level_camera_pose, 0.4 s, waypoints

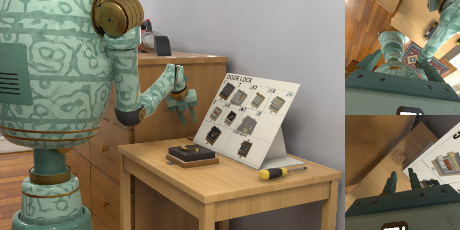R 65 346 1835, 29 85 43, 96 -26 -14, 32. L -194 94 1747, 8 98 -18, 76 -18 -63, 110. Base. Camera 1237, 0 18 98, 100 -1 0
R516586709529585543596474486032 L451524687508598482576482437110 B500500500

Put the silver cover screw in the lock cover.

R517588718530582548585499447032 L452524687
